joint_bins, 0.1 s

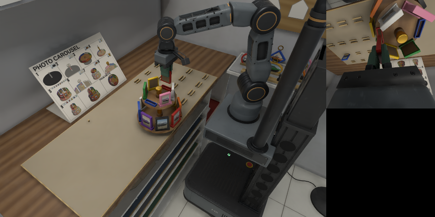R joints -34 3 101 0 76 -146, 380 218 248, 0 1 -100, 0 100 1, 9. Torso joints 443. Base. Camera -45 863 770, 41 -60 -69, -83 -56 -1

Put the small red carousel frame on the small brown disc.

128 129 131 128 124 128 0 128 128 128 128
